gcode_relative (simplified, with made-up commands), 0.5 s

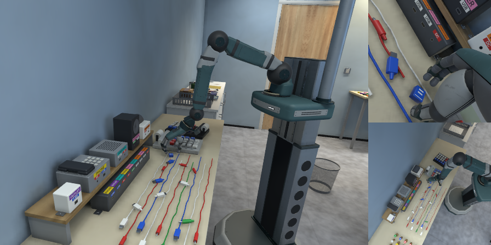R 558 -110 835, 1 -9 -100, 99 -13 3, 48, tips 15 15 125, 24 78 126, 6 78 125. Base. Camera 846 963 1373, -29 -90 -32, -96 29 5

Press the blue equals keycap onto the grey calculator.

G91 G1 X2.5 Y-1.5 Z-11.2 A0.0 B0.0 C0.0 S35.3
M100 (thumb) -0.1 7.3 0.0
M100 (index) 0.0 -6.2 0.0
M100 (middle) 0.0 -4.9 -0.2
